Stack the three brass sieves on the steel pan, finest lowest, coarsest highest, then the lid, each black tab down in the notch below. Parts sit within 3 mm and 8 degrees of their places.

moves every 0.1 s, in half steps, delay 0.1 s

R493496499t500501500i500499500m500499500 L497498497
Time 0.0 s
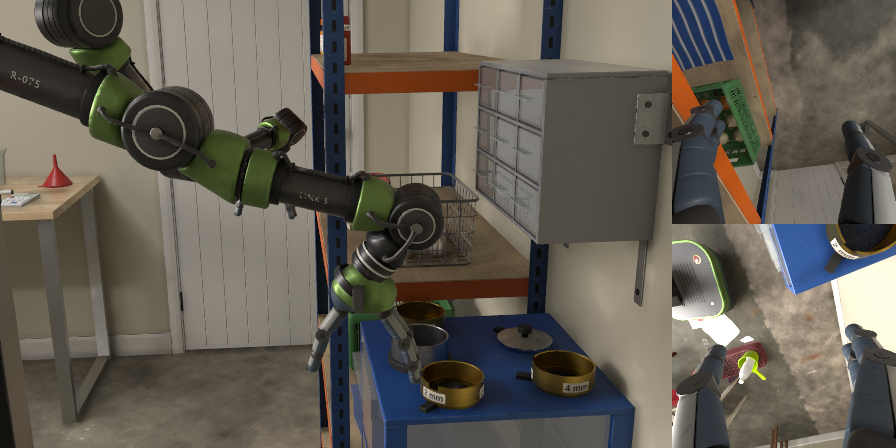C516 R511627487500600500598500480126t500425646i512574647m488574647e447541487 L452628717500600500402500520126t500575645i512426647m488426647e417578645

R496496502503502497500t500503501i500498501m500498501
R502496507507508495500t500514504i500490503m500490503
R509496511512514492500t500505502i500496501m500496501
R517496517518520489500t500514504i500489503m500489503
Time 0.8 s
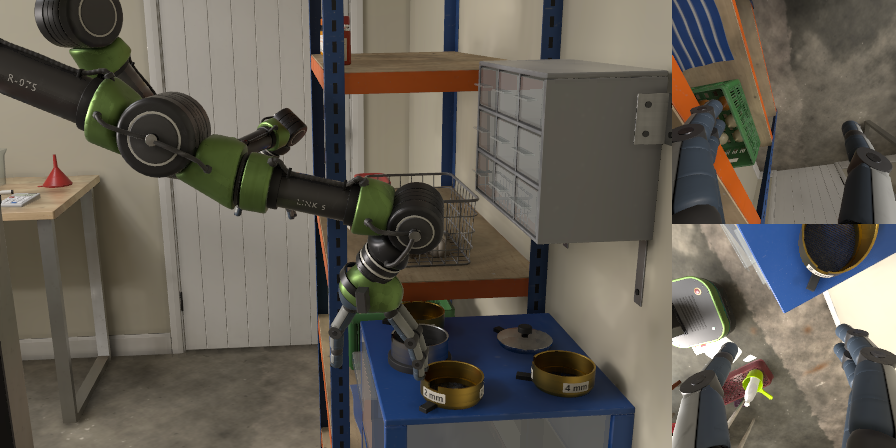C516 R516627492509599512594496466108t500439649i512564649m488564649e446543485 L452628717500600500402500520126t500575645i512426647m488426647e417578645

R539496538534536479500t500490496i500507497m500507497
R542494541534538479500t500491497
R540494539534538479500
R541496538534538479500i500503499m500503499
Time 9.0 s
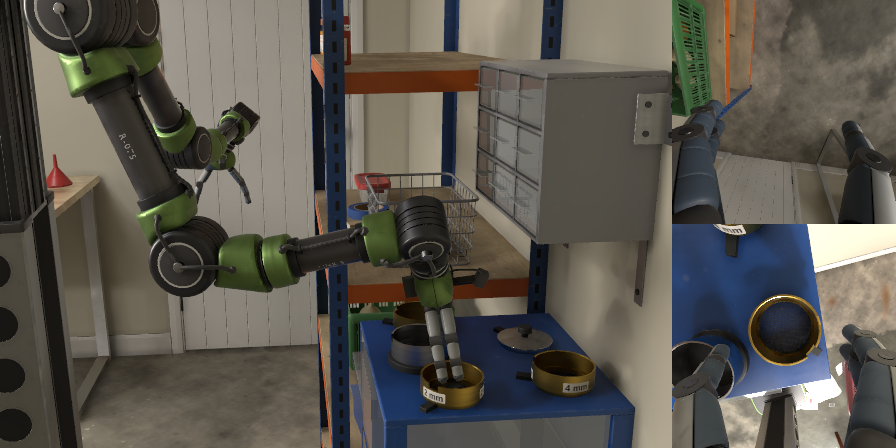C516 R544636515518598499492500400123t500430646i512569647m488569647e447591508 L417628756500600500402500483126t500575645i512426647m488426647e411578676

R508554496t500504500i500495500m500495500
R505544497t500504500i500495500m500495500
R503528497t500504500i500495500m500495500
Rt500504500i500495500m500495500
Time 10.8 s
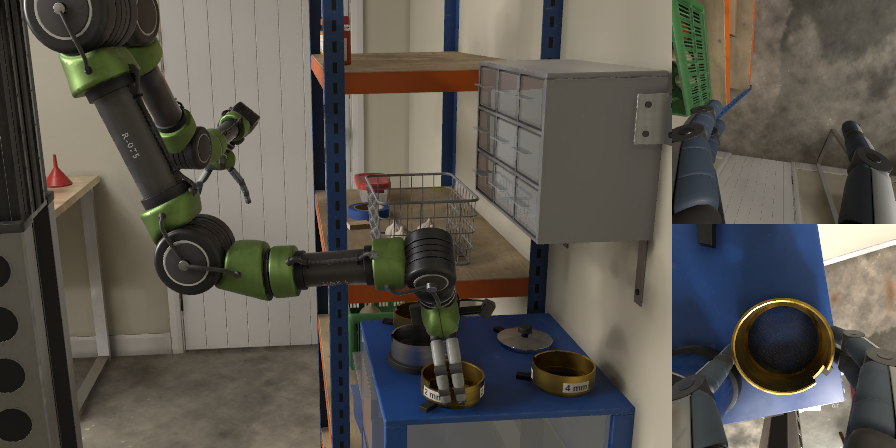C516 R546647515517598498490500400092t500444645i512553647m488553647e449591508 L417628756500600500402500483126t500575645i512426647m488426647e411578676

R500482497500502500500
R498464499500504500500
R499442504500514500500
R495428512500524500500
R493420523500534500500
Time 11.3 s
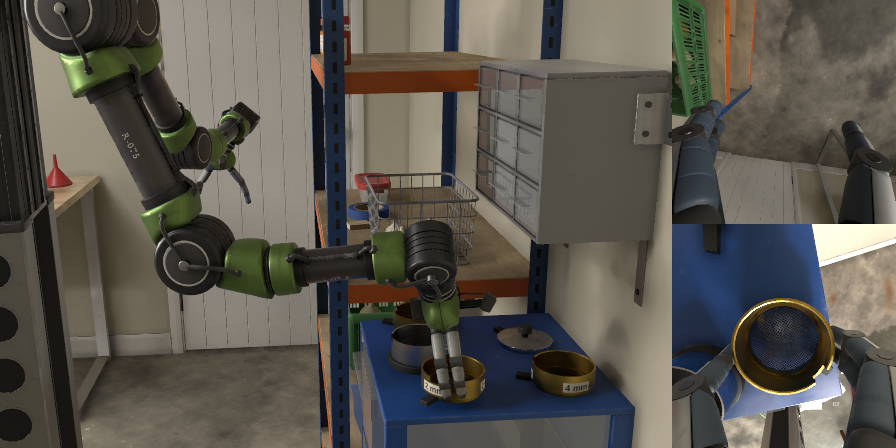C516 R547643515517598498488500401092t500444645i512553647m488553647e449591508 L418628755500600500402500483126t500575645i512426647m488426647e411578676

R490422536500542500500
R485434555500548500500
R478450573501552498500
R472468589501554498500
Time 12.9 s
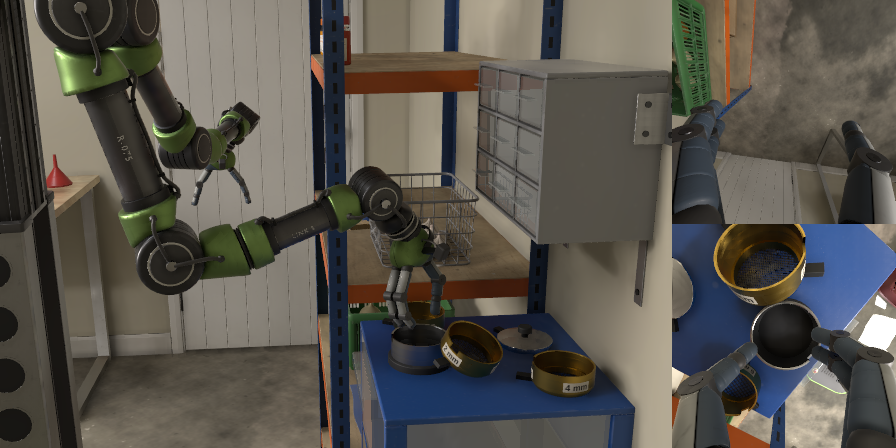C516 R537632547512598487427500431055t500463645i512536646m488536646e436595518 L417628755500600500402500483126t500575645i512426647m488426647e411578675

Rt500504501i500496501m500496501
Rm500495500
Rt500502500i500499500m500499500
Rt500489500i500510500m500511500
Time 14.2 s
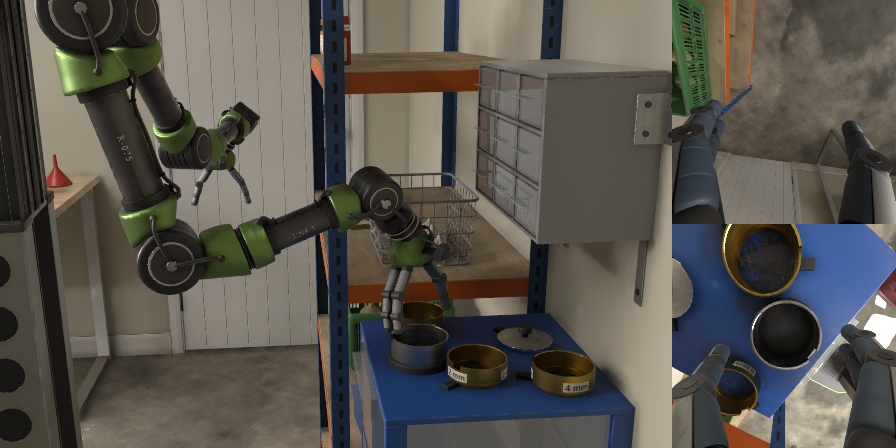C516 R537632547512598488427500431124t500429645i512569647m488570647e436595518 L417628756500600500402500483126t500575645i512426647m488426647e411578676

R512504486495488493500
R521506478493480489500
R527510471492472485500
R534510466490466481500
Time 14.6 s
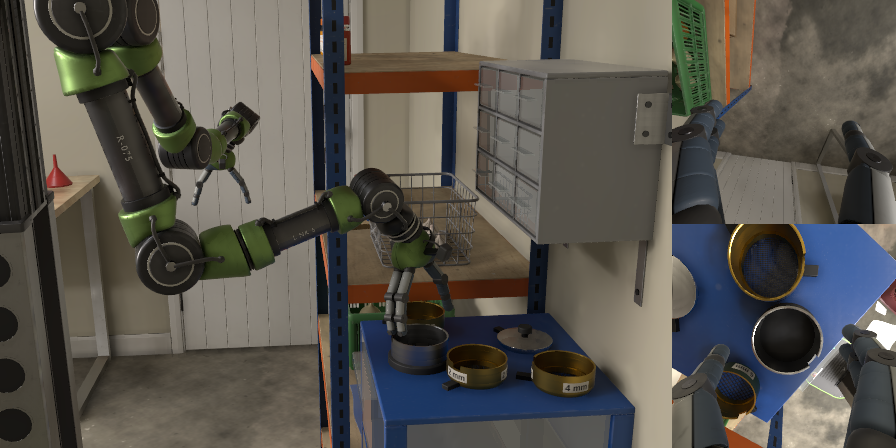C516 R539632546515598486431501428124t500429645i512570647m488570647e436595517 L417628756500600500402500483126t500575645i512426647m488426647e411578676

R538512461488464480500
R541512458487462478500
R541514458487462478500
R539512460487462478500
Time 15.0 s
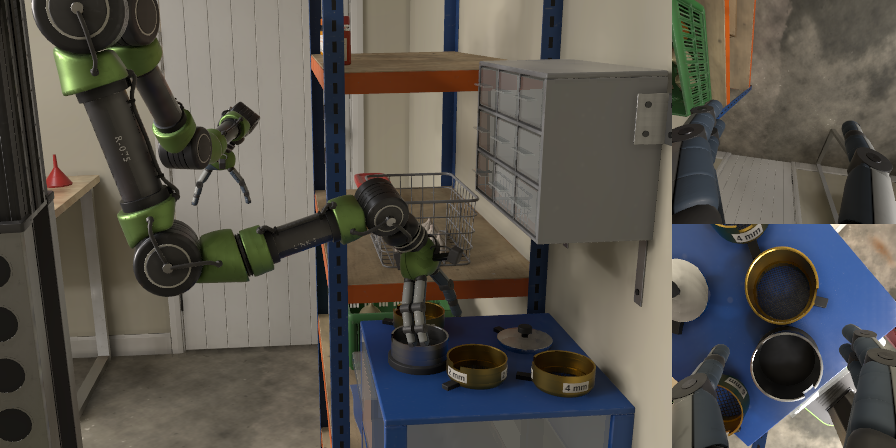C516 R545634541527595484445502416124t500429645i512570647m488570647e436595516 L417628755500600500402500483126t500575645i512426647m488426647e411578676

R537512463488464480500
R533510468490468484500
R526506472493474486500
R516504482495484490500
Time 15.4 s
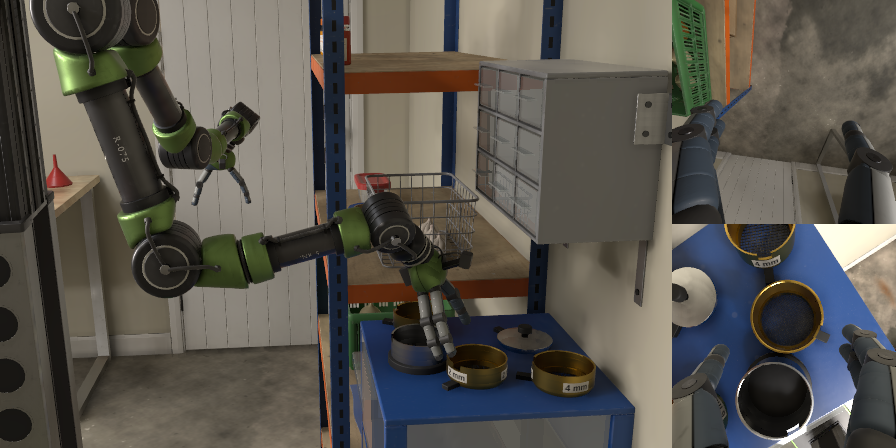C516 R551636535540590485463501407124t500429645i512570647m488570647e437595515 L417628755500600500402500483126t500575645i512426647m488426647e411578676

hold
hold
R500500497
hold
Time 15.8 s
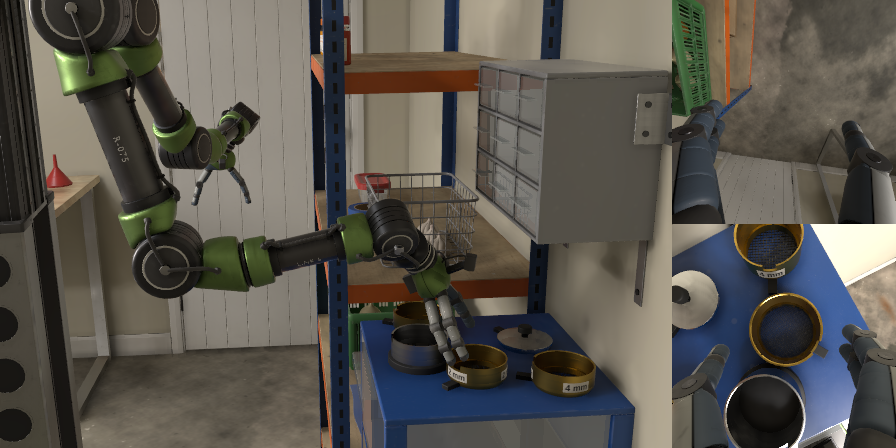C516 R553637533545588486470500405124t500429645i512570647m488570647e437594514 L417628756500600500402500483126t500575645i512426647m488426647e411578676

hold
R507512495
R514528493500498500500t500504500i500496500m500496500
R522544490t500505500i500495500m500495500
R525552489t500505500i500495500m500495500
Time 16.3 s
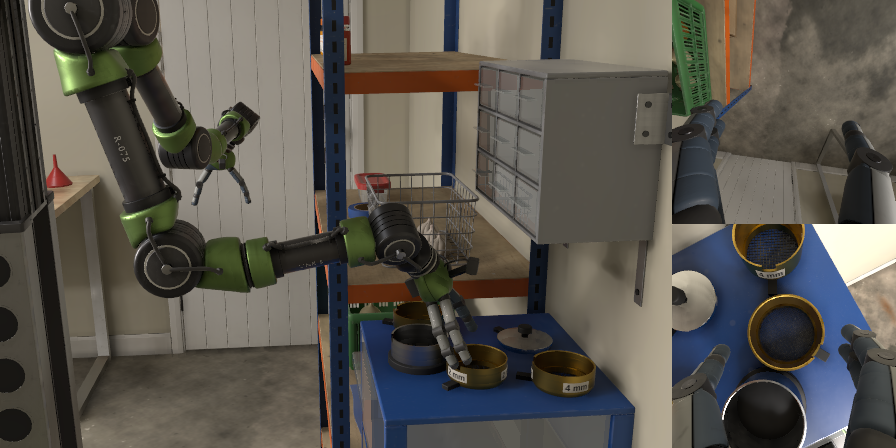C516 R555639533545588486470500405120t500431646i512568647m488568647e438594514 L417628756500600500402500483126t500575645i512426647m488426647e411578676

R523548491t500505500i500495500m500495500
R518536491t500505500i500495500m500495500
Rt500505500i500495500m500496500
R504510495t500505500i500495500m500496500
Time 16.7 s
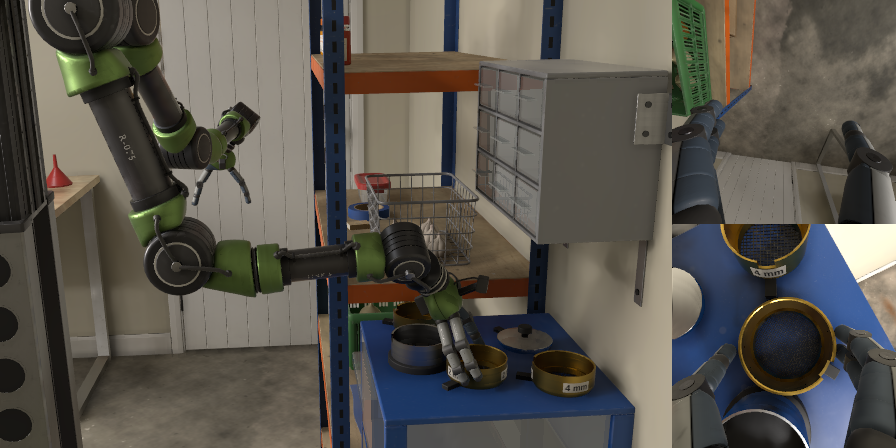C516 R558646532545588486470500404107t500437646i512561647m488561647e442593514 L418628755500600500402500483126t500575645i512426647m488426647e411578676

Rt500505500i500495500m500495500
Rt500505500i500495500
Rt500505500i500495500m500495500
Rt500505500i500495500m500495500
Rt500502500i500498500m500498500
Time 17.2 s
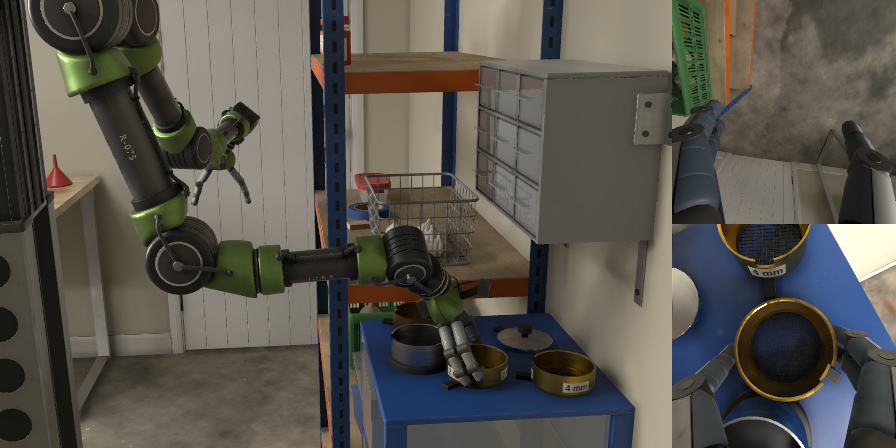C516 R559647531545588486470500404095t500444645i512555646m488556646e443593514 L417628755500600500402500483126t500575645i512426647m488426647e411578676

Rt500507501i500495501m500495501
R497496497t500513501i500491501m500491501
R498482496500502500500t500514501i500490501m500490501
R501464496500504500500i500489501m500489501
R508442494500510500500
R511428493500516500500
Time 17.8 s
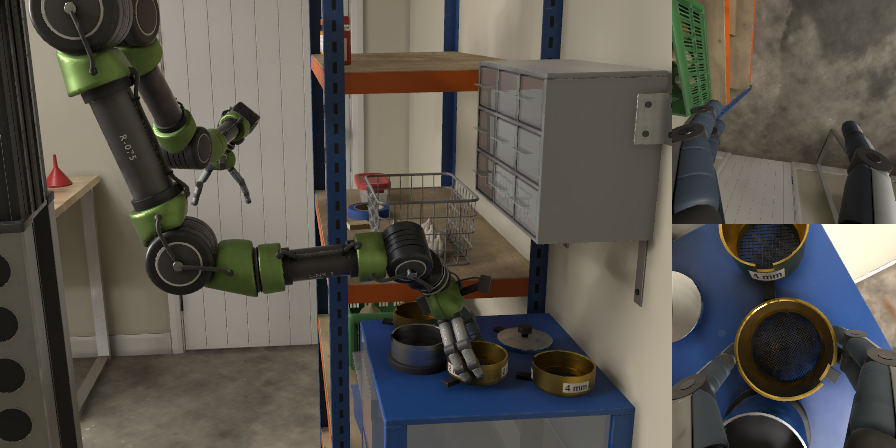C516 R559644531545588486469500405093t500445646i512555647m488556647e442593514 L417628755500600500402500483126t500575645i512426647m488426647e411578676

R508422496500524500500t500513500
R500424503500532500500
R480436517500538500500
R458450530500542500500
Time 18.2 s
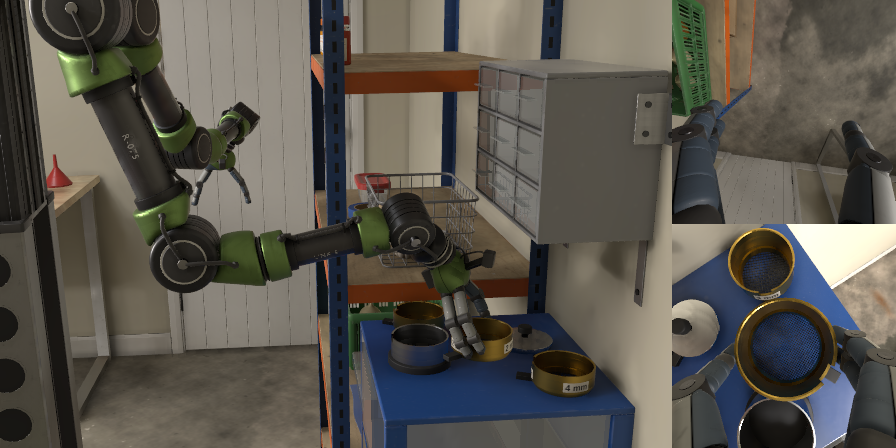C516 R560633531542588480457500410093t500445645i512555647m488556647e444593515 L418628755500600500402500483126t500575645i512426647m488426647e411578676

R434468546500544500500
R418480556501544498500
R409496561501542498500
R411506561501538498500
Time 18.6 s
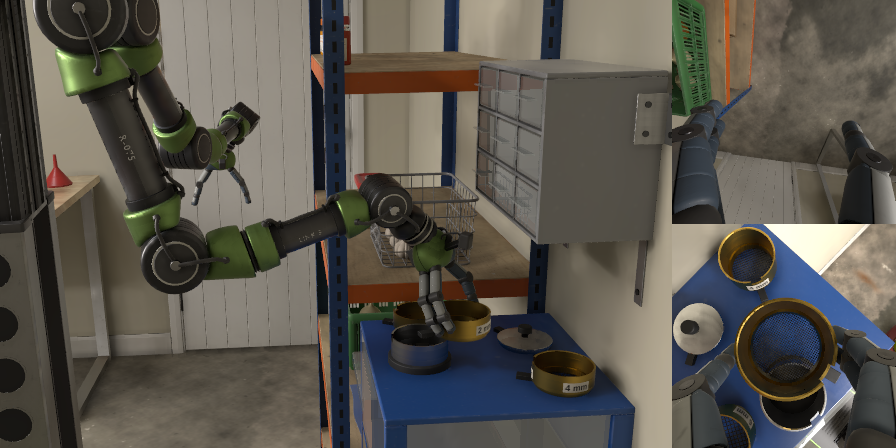C516 R551628538536588471438500422093t500445645i512555647m488556647e438594517 L417628756500600500402500483126t500575645i512426647m488426647e411578676

R421516553500534500500
R434522544500526500500
R458518528500518500500
R476512513
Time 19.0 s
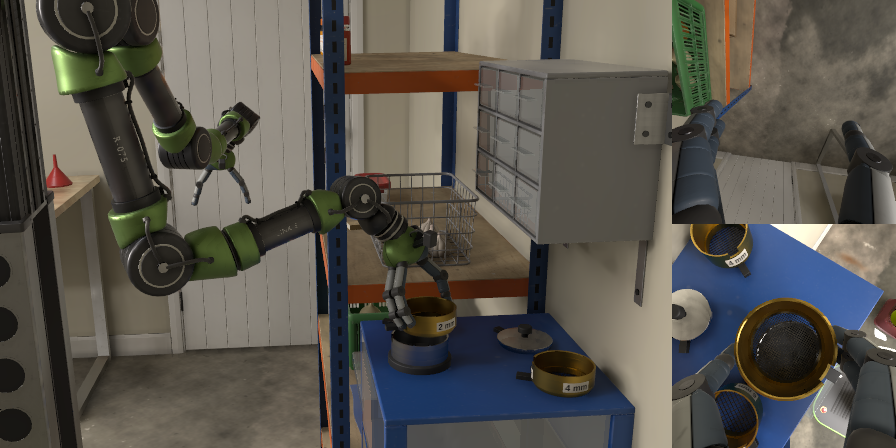C516 R539631546531588465425500434093t500445645i512555647m488556647e431596519 L417628756500600500402500483126t500575645i512426647m488426647e411578676

hold
hold
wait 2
R498500499
R498506499502500501500
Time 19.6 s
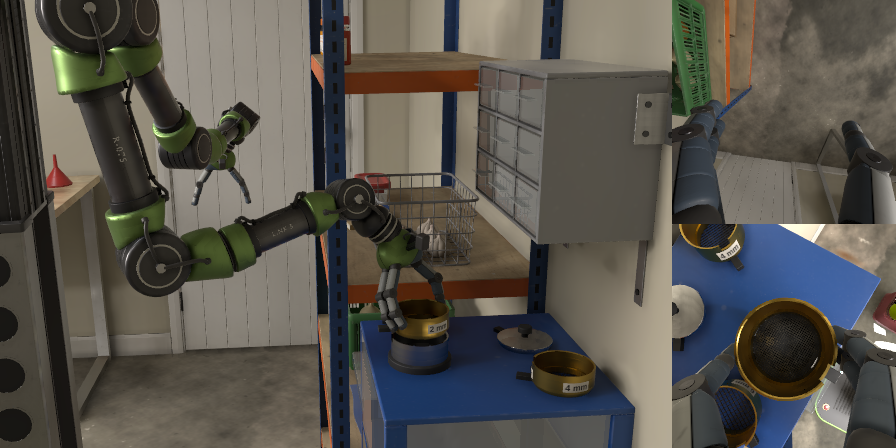C516 R537632548530588464423500436093t500445645i512555647m488556647e430596519 L417628755500600500402500483126t500575645i512426647m488426647e411578675

R497510497
R498512496
R498514496
R497514497
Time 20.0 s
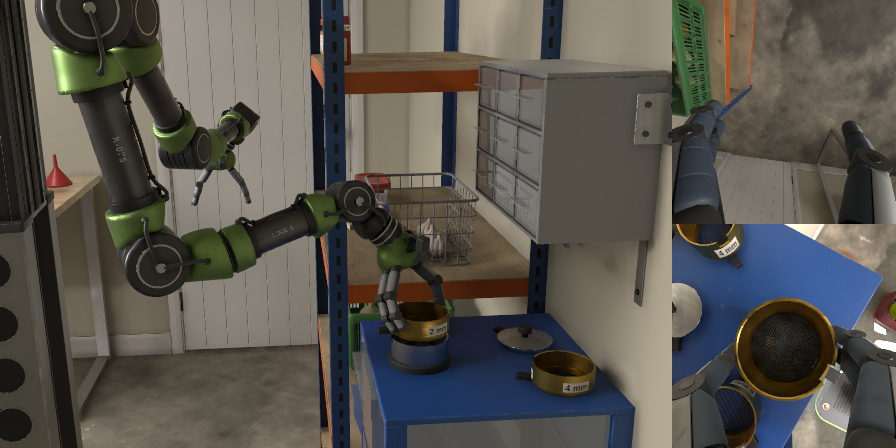C516 R537633548530589464423500436093t500445645i512555647m488556647e430596519 L417628756500600500402500483126t500575645i512426647m488426647e411578676

R497516497
R498514499
R498512499
hold
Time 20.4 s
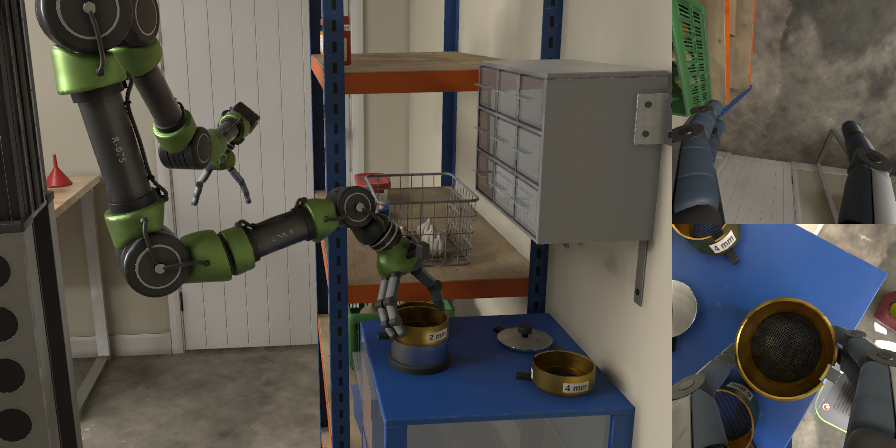C516 R537636548529589464423500436093t500445645i512555647m488556647e429596518 L417628756500600500402500483126t500575645i512426647m488426647e411578676

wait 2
Rt500510501i500492501m500492501
Rt500503500i500497500m500497500
Rt500499500i500501500m500501500
Rt500498500i500502500m500502500
Rt500497500i500503500m500503500
Rt500496500i500504500m500504500
Rt500495500
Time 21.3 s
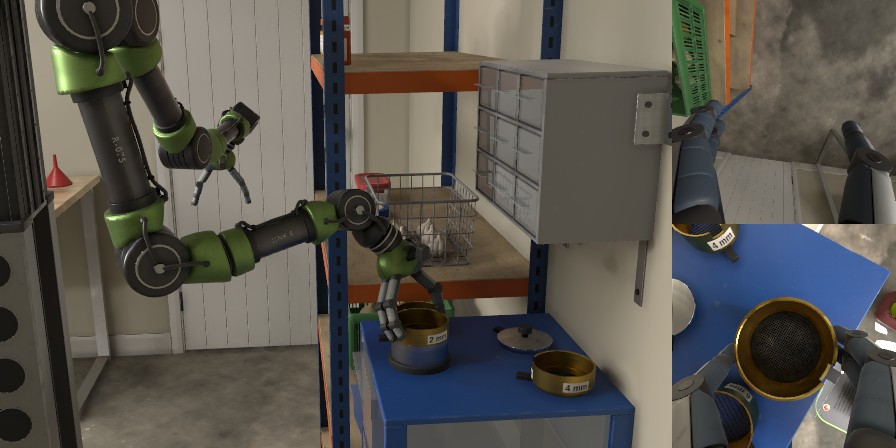C516 R537637548529589464423500436099t500442645i512558647m488558647e429596518 L417628756500600500402500483126t500575645i512426647m488426647e411578676

hold
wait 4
R498478499t500492500i500509500m500508500
R497458497t500491500i500510500m500509500
R501440496500498497500
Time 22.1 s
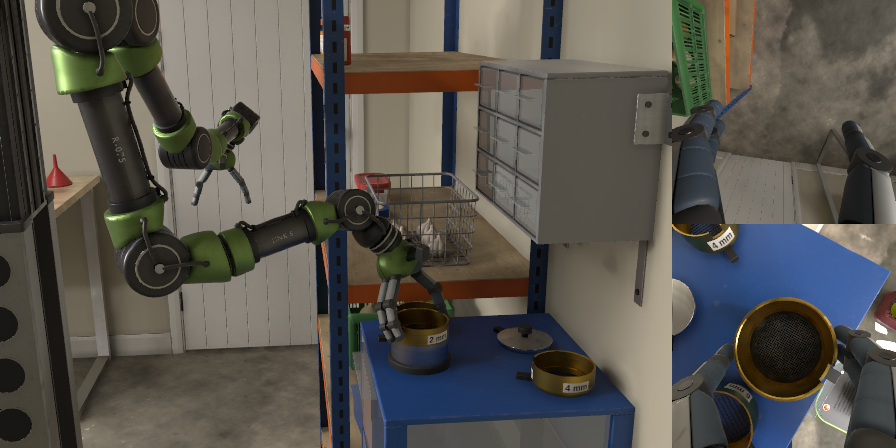C516 R537636548529589464423500436110t500436645i512563647m488563647e429596518 L417628756500600500402500483126t500575645i512426647m488426647e411578676

R506438490497494495500m500503500
R522452477494490492500
R543470465492486491500
R566492456489484488500
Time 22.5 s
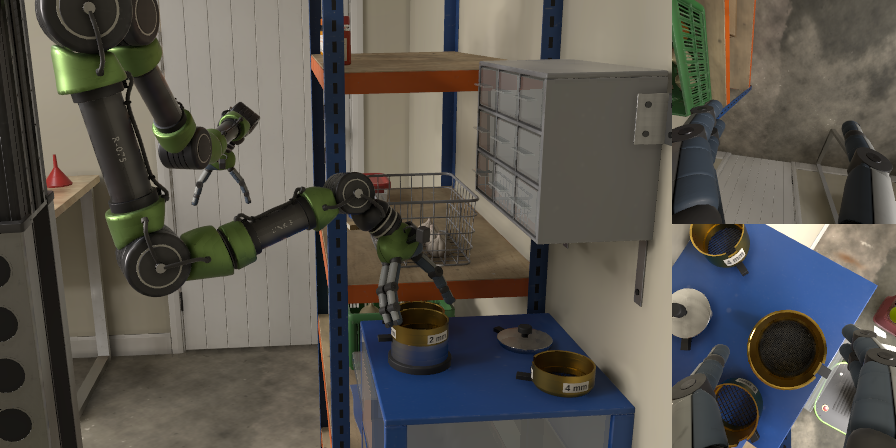C516 R538628547532588464425501434124t500429645i512570647m488570647e430596519 L417628756500600500402500483126t500575645i512426647m488426647e411578676

R587512453489482488500
R607530452488482487500
R620542452489482485500
R627546456490482487500
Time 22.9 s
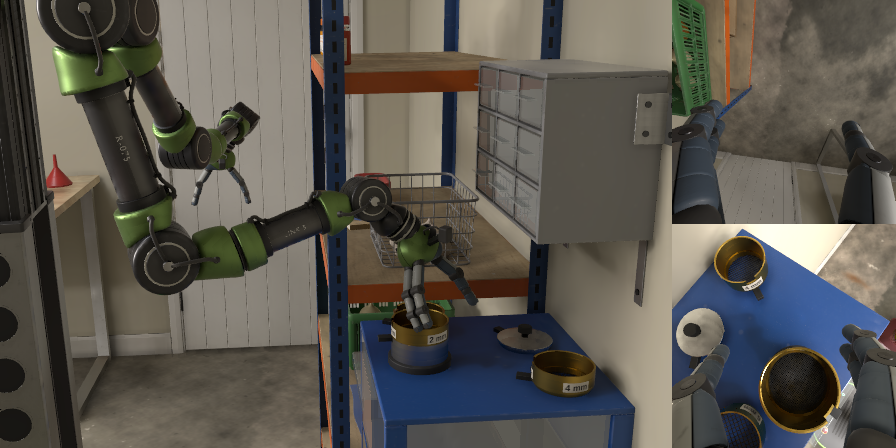C516 R550628540540583462431501427125t500429645i512570647m488570647e435595519 L417628755500600500402500483126t500575645i512426647m488426647e411578676

R628544457492484488500
R625536461491486489500
R616528462492488491500
R600516469494490492500
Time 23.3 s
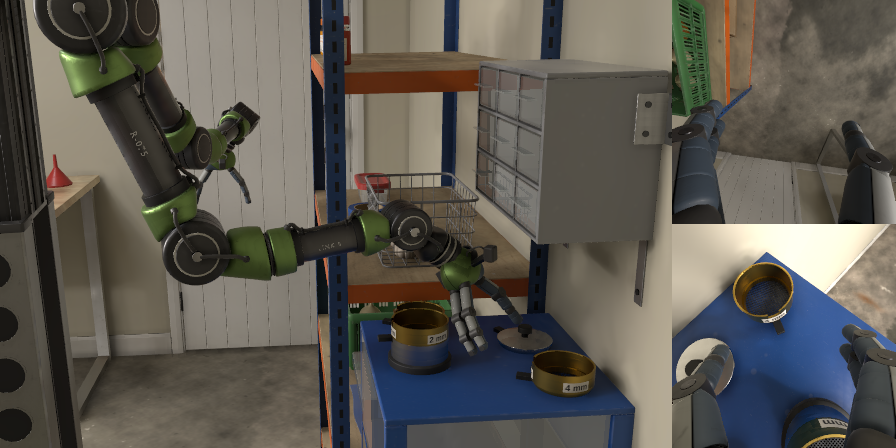C516 R570635534549579462438500422125t500429645i512570647m488570647e448591520 L418628756500600500402500483126t500575645i512426647m488426647e411578676

R580506476497492495500
R551500486
hold
R510498495
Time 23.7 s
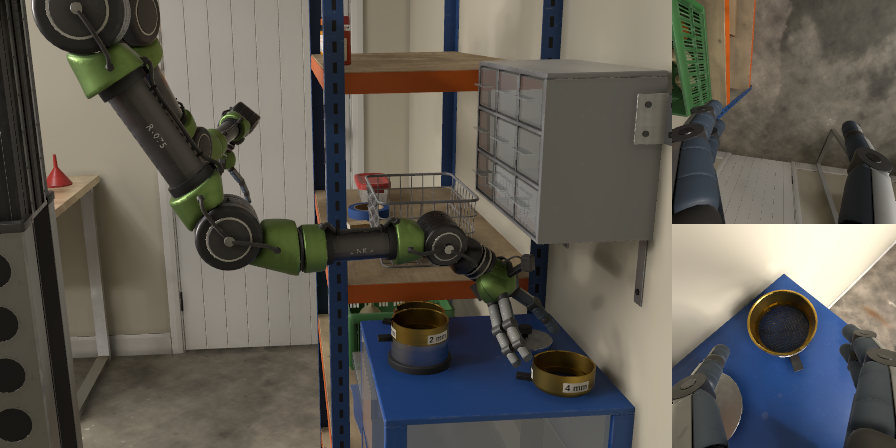C516 R584637530553576462441500419125t500429645i512570647m488570647e460585520 L418628756500600500402500483126t500575645i512426647m488426647e411578676

R501498496
hold
hold
R508512491500500497500
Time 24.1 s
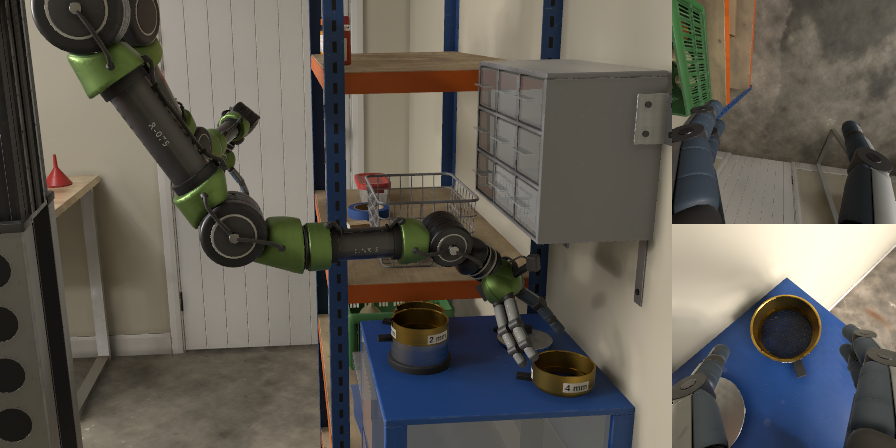C516 R586637529553576462442500419125t500429645i512570647m488570647e461585520 L417628756500600500402500483126t500575645i512426647m488426647e411578676

R519528484t500505500i500496500m500496500
R531544476t500506500i500495500m500495500
R535552472t500505500i500495500
R532546475t500505500i500496500m500496500
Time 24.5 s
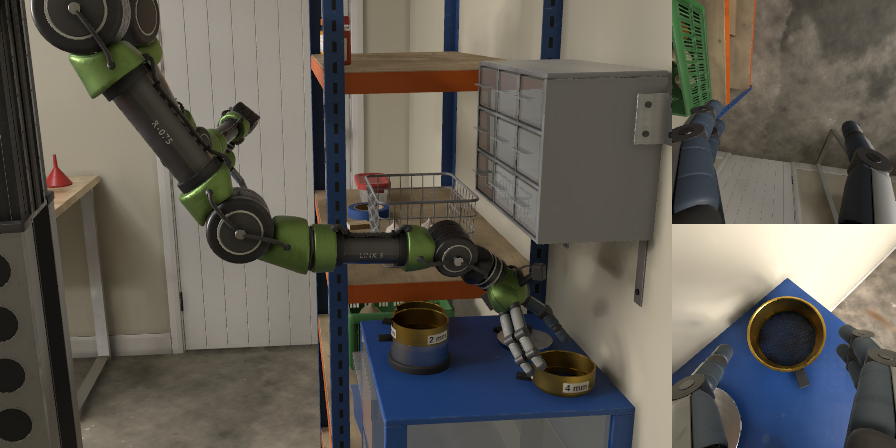C516 R589642527554575462442500419115t500434645i512566647m488566647e464583520 L417628756500600500402500483126t500575645i512426647m488426647e411578676

R522536480t500505500i500496500m500496500
R513520488t500505500i500496500m500496500
Rt500505500i500496500m500496500
Rt500505500i500496500m500496500
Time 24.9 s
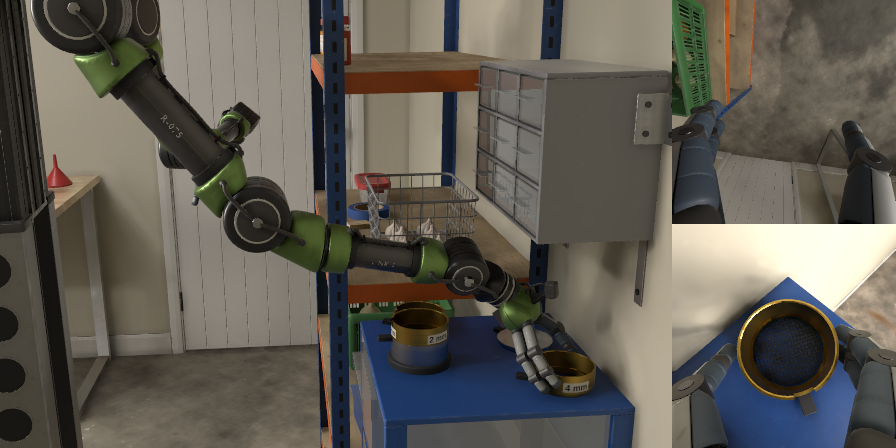C516 R593647525554575462442500419105t500440645i512561647m488561647e470579519 L418628755500600500402500483126t500575645i512426647m488426647e411578676

Rt500505500i500496500m500496500
Rt500505500i500496500m500496500
Rt500505500i500495500m500495500
Rt500501500i500499500m500499500
Rt500506501i500497501m500497501
R498496496t500511501i500493501m500493501
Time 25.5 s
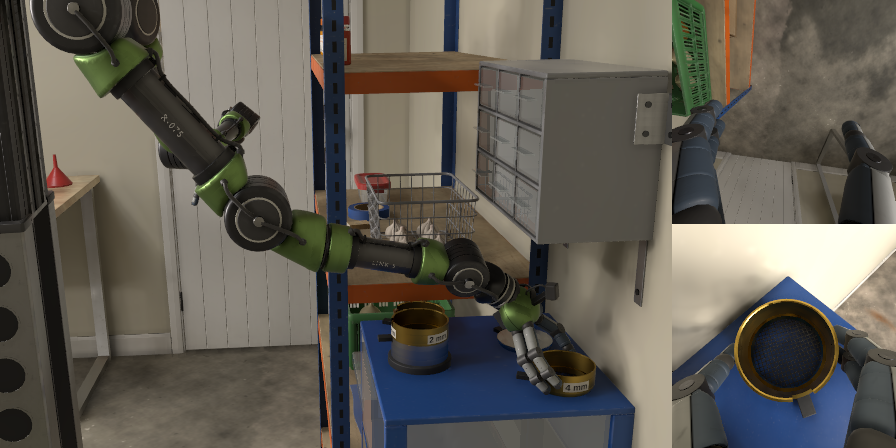C516 R593648524554575462442500419095t500445645i512557647m488558647e471578519 L418628755500600500402500483126t500575645i512426647m488426647e411578676

R500484497500498500500t500514500i500490501m500490501
R495470496500496500500i500489501m500489501
R470456498500492500500i500488501m500488501
R434450497500488500500
R398444500500484500500
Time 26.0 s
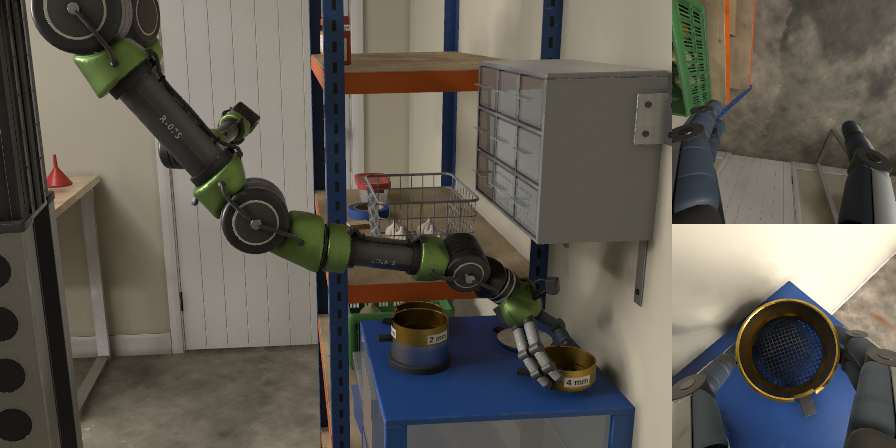C516 R592644524555575463443500418093t500447645i512557647m488557647e469580519 L418628756500600500402500483126t500575645i512426647m488426647e411578676

R374436500500480500500
R366426507500476500500
R365420514500474500500
R370416526500472500500
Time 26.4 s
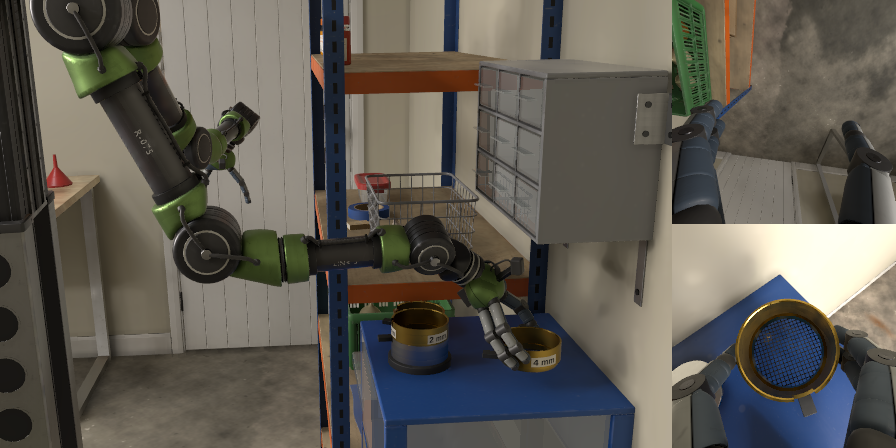C516 R576635525558575468452500413093t500447645i512557647m488557647e449591516 L417628755500600500402500483126t500575645i512426647m488426647e411578676

R374420540500472500500
R378436554500472500500
R382456568500474500500
R390482574500476500500
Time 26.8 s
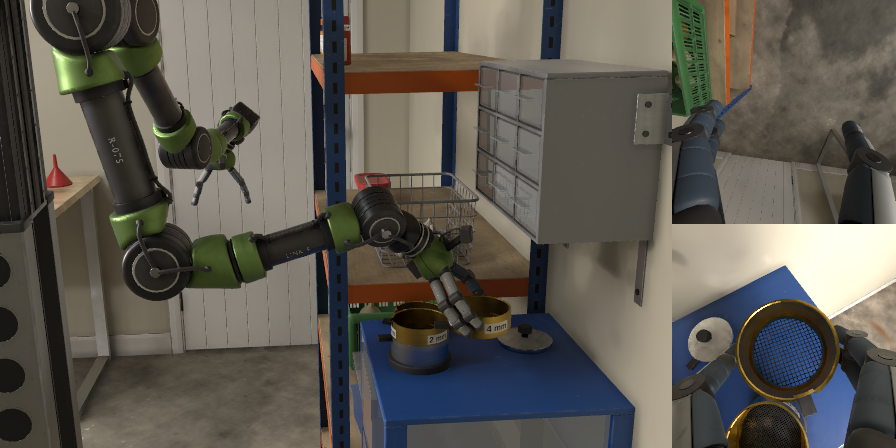C516 R557623531562575477465500406093t500447645i512557647m488557647e431596514 L417628755500600500402500483126t500575645i512426647m488426647e411578676

R398502576500476500500
R417518566500480500500
R436524553500484500500
R460520534
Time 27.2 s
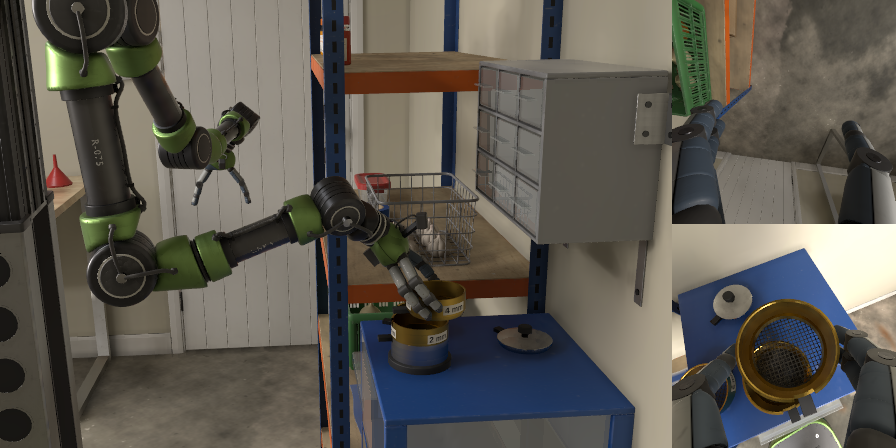C516 R541622543565575485477500403093t500447645i512557647m488557647e419597512 L417628756500600500402500483126t500575645i512426647m488426647e411578676

hold
hold
R494502500502498501500
R497500497
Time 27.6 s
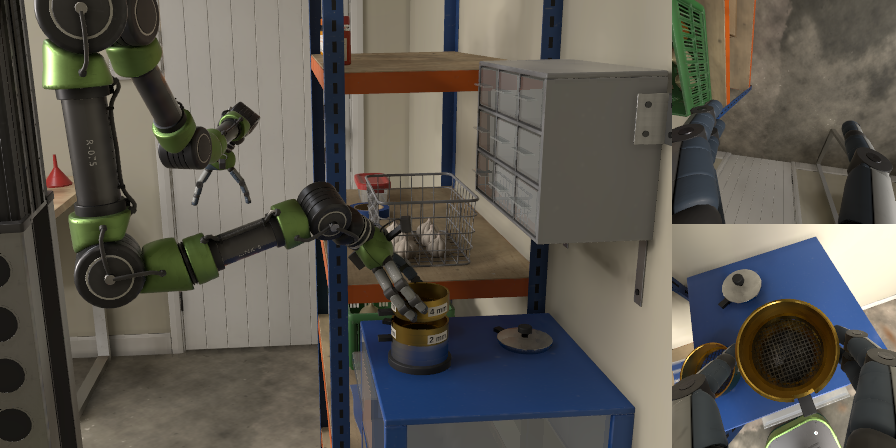C516 R536624548565575487481500402093t500447645i512557647m488557647e415597511 L418628755500600500402500483126t500575645i512426647m488426647e411578676

hold
hold
hold
R500502497500502500500
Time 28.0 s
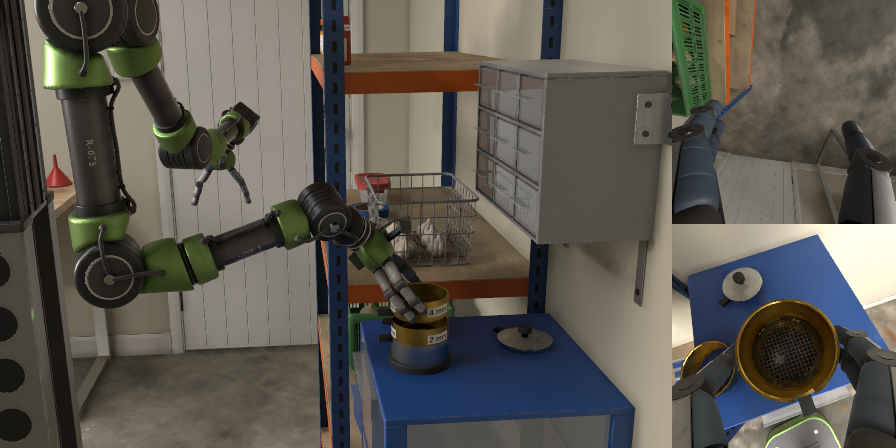C516 R536625548565575488482500402093t500447645i512557647m488557647e415597511 L417628755500600500402500483126t500575645i512426647m488426647e411578676

R501508498500502503500
R501512498
R500514500
R498514499
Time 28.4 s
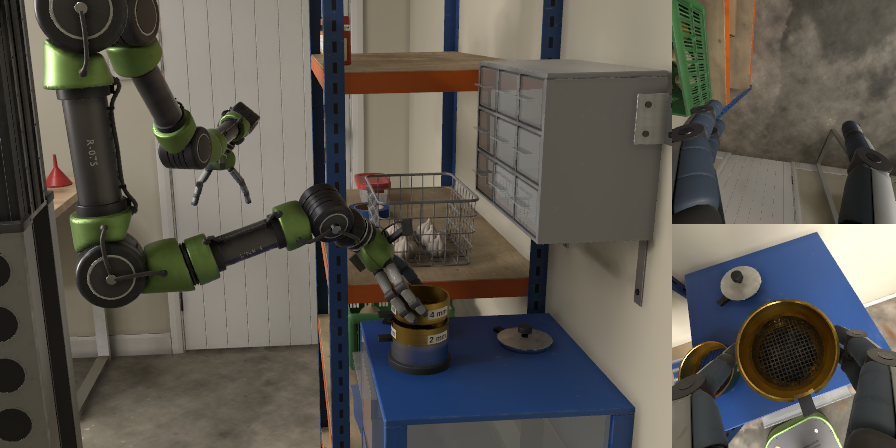C516 R536626548564576488481500402093t500447645i512557647m488557647e416597512 L417628756500600500402500483126t500575645i512426647m488426647e411578676

R498514499
R497514497
R497514497
R497510497
